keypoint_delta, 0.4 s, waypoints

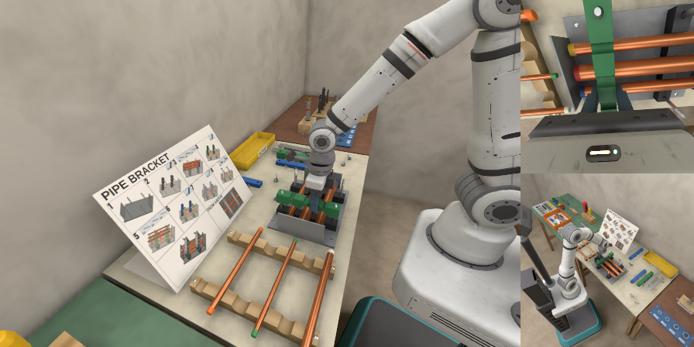R 150 474 554, 0 100 1, 43 -1 90, 30. Base. Camera 558, -2 54 84, 100 4 0

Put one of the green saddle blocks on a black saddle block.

R500528500513500527487501473 B500500500
